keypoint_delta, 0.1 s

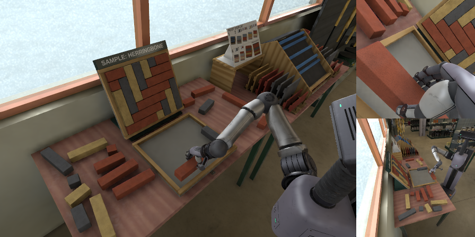R 117 809 608, -1 100 -1, -68 0 74, 42, tips 12 12 105, 18 67 105, 4 67 105, -10 68 102. Base. Camera 1720, 4 66 75, 100 -6 0

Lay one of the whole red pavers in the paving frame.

R501531501489500511509500490t501539486i499477495m500487497r500494499 B500500500
